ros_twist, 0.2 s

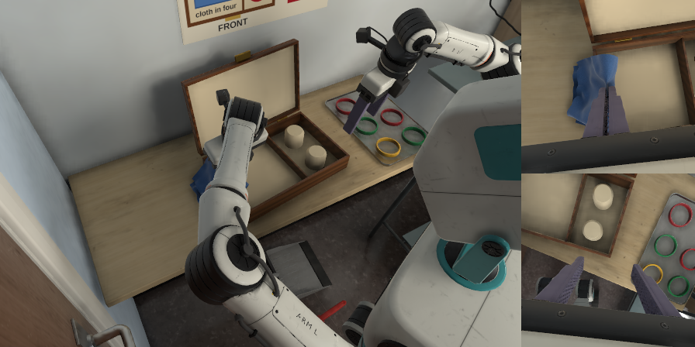R 406 -260 1013, 20 -2 -98, -8 -100 0, 82. L 588 11 924, 33 -13 -93, -25 -97 5, 4. Base. Camera 133 433 1652, 41 -49 -77, -75 -66 2

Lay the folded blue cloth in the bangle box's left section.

right_twist: {linear: {x: 0.000, y: 0.000, z: 0.000}, angular: {x: 0.00, y: 0.00, z: 0.00}}
right_gripper: {position: 0.082}
left_twist: {linear: {x: -0.034, y: -0.128, z: -0.018}, angular: {x: 0.00, y: 0.00, z: 0.00}}
left_gripper: {position: 0.000}
cmd_vel: {linear: {x: 0.000, y: 0.000}, angular: {z: 0.00}}
